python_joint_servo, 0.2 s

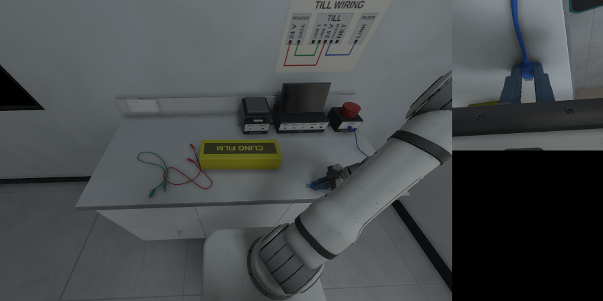R joints 56 36 120 32 53 -158, 343 -251 806, 15 54 -83, -97 26 0, 15. Torso joints 440. Base. Head -1 50. Camera 0 148 1467, 64 -2 -77, -3 -100 0
arm.servo_j([0.978, 0.623, 2.102, 0.565, 0.919, -2.750])
arm.gripper.move(0.015)
torso.move(0.440)
base.move(0.000, 0.000, 0.000)
head.move(-0.025, 0.874)

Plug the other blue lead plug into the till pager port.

arm.servo_j([0.976, 0.625, 2.102, 0.566, 0.912, -2.751])
arm.gripper.move(0.008)
